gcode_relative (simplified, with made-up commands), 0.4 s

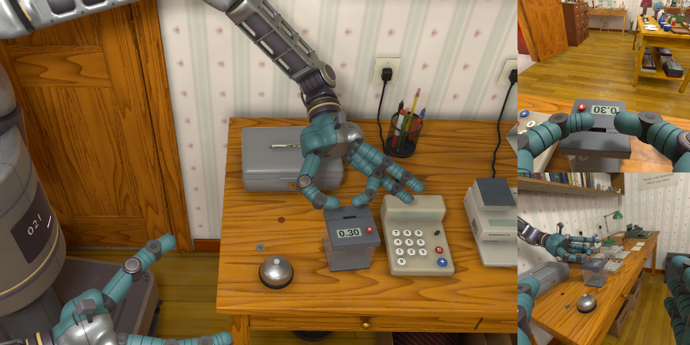R 610 -226 253, 79 61 -7, 60 -79 -9, 202, tips 0 -119 232, 37 116 235, 0 116 235, -37 116 235. L 896 103 158, 29 -90 -32, -95 -32 2, 27, tips 0 29 208, 37 -164 207, 0 -26 211, -37 -164 207. Camera 806 -709 1134, -9 67 -74, 99 15 1

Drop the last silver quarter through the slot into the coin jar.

T1 G91 G1 X-0.5 Y-0.3 Z0.2
T2 G91 G1 X-52.2 Y1.7 Z1.0 A12.2 B6.4 C7.5 S27.0
